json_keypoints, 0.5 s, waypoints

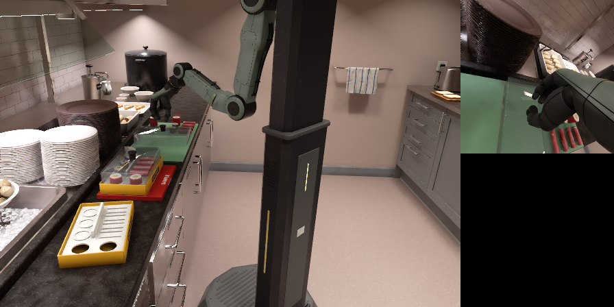R 587 95 1020, -1 0 -100, 97 24 -1, 35, tips 20 29 148, 31 83 150, 8 84 150, -13 48 80. Base. Camera -826 1032 1510, 66 -65 -37, -70 -72 2
{"arm": {"points": [588.3, 94.8, 1139.5, 560.7, 88.3, 1019.7, 614.0, 101.3, 1019.3], "thumb": [19.9, 29.2, 148.3], "index": [30.8, 82.9, 149.6], "middle": [8.3, 83.5, 149.7], "ring": [-13.4, 48.3, 79.6]}, "base": [0.0, 0.0, 0.000]}

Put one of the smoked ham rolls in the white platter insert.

{"arm": {"points": [599.2, 81.2, 1138.0, 572.8, 75.4, 1017.9, 626.5, 87.1, 1018.1], "thumb": [20.0, 29.2, 148.3], "middle": [8.3, 84.3, 149.7], "ring": [-13.4, 48.3, 79.7]}, "base": [0.2, 0.0, 0.000]}
